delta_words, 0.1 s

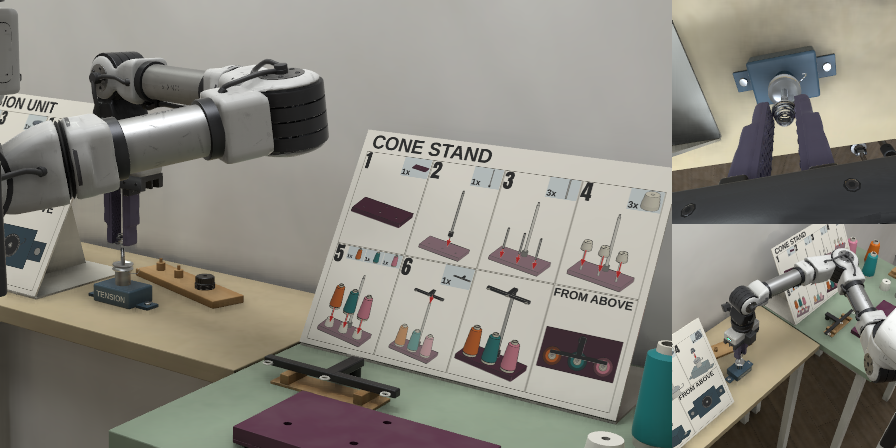R -288 381 1535, 0 100 1, 86 0 -51, 18. Camera 479, 1 23 97, 100 -4 0

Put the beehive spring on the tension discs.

R right 1 down 3 away 1 close 6
